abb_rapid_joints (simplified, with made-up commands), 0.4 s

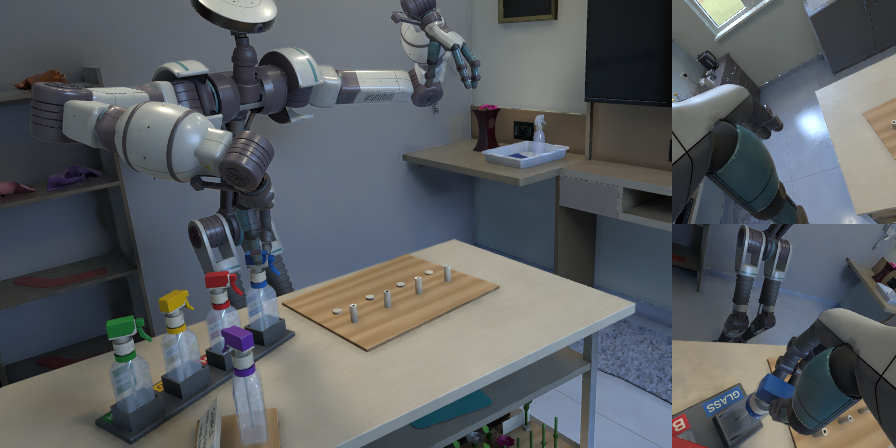R joints 125 61 -117 91 132 -89 -110, 603 -379 211, -1 -2 -100, -70 71 -1, 17, tips 22 38 153, 34 75 155, 9 76 154. L joints 77 70 -20 128 77 -103 43, 544 365 468, 0 0 -100, -100 0 0, 119, tips 21 14 152, 30 -130 154, 6 -130 154. Torso joints 508. Base. Camera 1637 -1059 656, -72 63 -31, 68 73 -9
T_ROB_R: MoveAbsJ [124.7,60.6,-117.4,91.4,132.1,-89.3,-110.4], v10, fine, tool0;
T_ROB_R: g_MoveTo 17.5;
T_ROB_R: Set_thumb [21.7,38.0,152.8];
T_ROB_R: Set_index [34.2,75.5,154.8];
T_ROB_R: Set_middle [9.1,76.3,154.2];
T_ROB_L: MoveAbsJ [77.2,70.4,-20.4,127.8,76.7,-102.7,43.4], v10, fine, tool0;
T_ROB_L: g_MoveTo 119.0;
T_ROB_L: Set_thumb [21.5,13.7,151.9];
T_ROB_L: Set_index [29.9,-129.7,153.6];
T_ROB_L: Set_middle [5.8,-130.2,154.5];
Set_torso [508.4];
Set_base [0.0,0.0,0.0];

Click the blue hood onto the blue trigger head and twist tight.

T_ROB_R: MoveAbsJ [123.9,60.6,-117.2,91.2,131.8,-89.0,-110.7], v20, fine, tool0;
T_ROB_R: g_MoveTo 2.4;
T_ROB_R: Set_thumb [25.4,65.0,143.7];
T_ROB_R: Set_index [31.8,61.5,149.8];
T_ROB_R: Set_middle [7.9,62.7,148.5];
T_ROB_L: MoveAbsJ [77.4,70.2,-20.5,127.8,76.6,-102.8,43.4], v10, fine, tool0;
